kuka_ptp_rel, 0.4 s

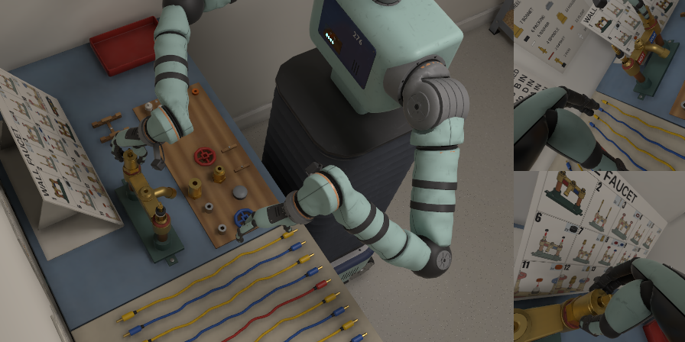R joints 79 22 -75 72 87 -120 153, 564 -65 175, 0 1 -100, 67 -74 0, 28, tips 11 19 105, 21 59 106, 5 61 106. L joints 22 49 -4 131 89 -114 60, 411 256 244, 0 0 -100, -94 34 0, 81, tips 13 10 103, 18 -89 104, 3 -90 105. Torso joints 342. Base. Camera 813 695 1458, -32 -40 -86, -86 50 9

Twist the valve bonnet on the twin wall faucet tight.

R: PTP_REL {A1 -5.38, A2 12.50, A3 2.33, A4 15.01, A5 -18.52, A6 32.33, A7 -50.01}
R: GRIP(36.0)
R: SET_thumb({thumb_x -0.2, thumb_y -2.5, thumb_z -0.1})
R: SET_index({index_x -0.9, index_y 4.3, index_z 0.4})
R: SET_middle({middle_x -0.2, middle_y 5.2, middle_z 0.0})
L: PTP_REL {A1 -0.10, A2 -0.09, A3 0.16, A4 -0.27, A5 -0.03, A6 0.15, A7 -0.40}
